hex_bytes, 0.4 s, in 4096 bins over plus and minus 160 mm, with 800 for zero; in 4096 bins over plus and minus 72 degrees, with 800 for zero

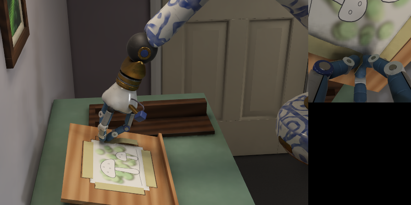R -128 600 1061, -39 92 -4, -91 -39 -10, 0, tips 0 -8 146, 7 5 147, -6 5 148. Camera 1472, 0 43 90, 100 1 0

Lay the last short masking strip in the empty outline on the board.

7FC806808800800800F678007A981584582A8187AB835820
